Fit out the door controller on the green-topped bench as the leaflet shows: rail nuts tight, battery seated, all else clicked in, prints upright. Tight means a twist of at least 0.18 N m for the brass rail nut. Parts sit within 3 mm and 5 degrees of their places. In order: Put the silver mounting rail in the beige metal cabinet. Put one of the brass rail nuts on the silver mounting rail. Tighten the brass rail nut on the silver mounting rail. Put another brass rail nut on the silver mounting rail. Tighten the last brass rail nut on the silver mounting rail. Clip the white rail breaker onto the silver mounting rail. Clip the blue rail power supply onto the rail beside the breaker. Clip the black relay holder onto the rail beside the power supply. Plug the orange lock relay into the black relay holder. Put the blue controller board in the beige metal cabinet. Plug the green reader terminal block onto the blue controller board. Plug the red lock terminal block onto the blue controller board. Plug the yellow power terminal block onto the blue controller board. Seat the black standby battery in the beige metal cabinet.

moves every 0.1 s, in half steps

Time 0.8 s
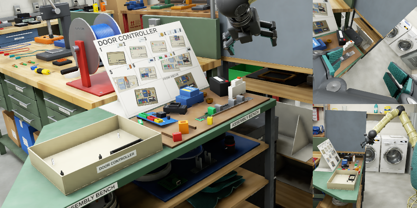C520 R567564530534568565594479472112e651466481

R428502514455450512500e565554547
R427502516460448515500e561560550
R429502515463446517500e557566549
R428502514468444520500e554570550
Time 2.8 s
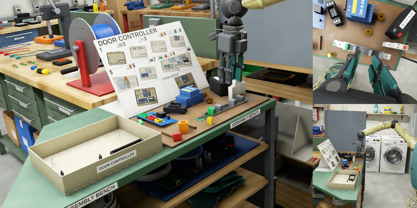C520 R556595547495600505581501558030e671508510

R530564521486494489500
R517544511493496493500
R507522504
hold
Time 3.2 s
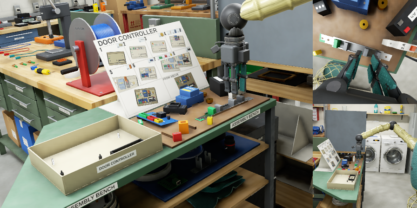C520 R559604550500600500580500560028e669512513

R499498497500500500500
hold
R497504501
R489524510
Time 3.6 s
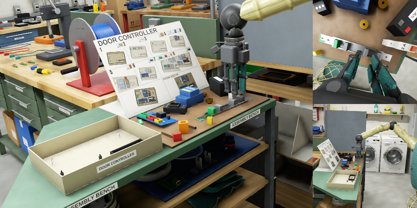C520 R559604550500600500580500560028e669512513

R485546517
R487554513
R494546506
R500524500e496514507
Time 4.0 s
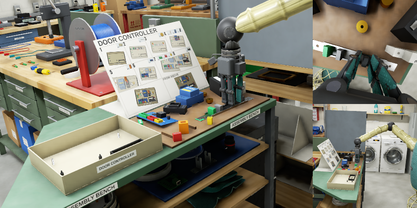C520 R557614553500600499580500560028e664515516

R499506497e502510504
R499500497500500500500
R498500499500500500472
hold
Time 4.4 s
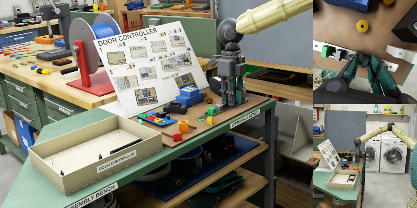C520 R557615552500600500580500560023e664516516

hold
hold
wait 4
R499496497
hold
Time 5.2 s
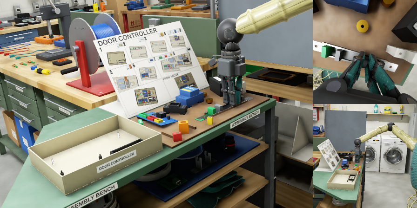C520 R557615552500600500580500560013e664516516

hold
hold
R500470500
R498438499
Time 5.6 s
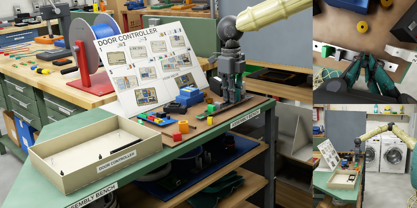C520 R557611553500600500580500560013e664515516

R490408494
R478398486e493464484
R441426470e458466492
R405464453e417466500
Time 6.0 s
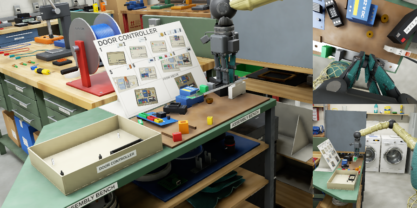C520 R548594548500600500580500560013e662508513

R382488443e397468502
R381494442500498500500e396476501
R384496440e395482498
R385498443e395484494
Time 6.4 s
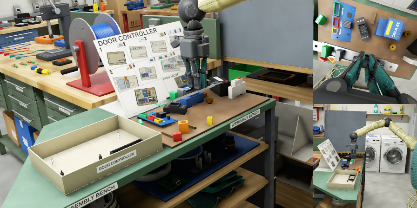C520 R523593536501600500579499561013e639502513

R382498443e393488490
R383498442e392492487
R384498440501498503500e395496484
R383500442e393500478
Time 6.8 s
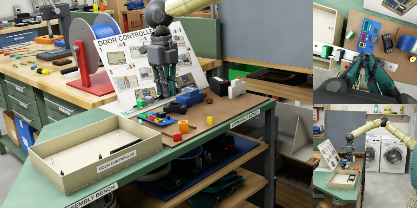C520 R498592523501600500579500562013e615499510

R384502444e393506476
R382500443e392510473
R383500442
R385502443499498502500
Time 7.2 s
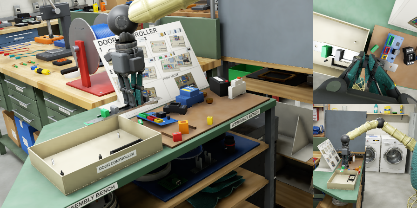C520 R473593511501600500579500562013e590501504

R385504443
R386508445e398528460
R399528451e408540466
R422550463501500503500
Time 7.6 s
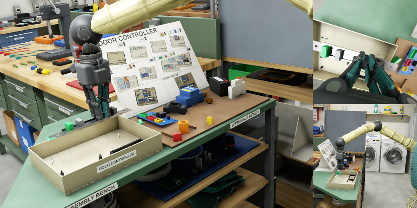C520 R450597500501600499578500562013e568508495

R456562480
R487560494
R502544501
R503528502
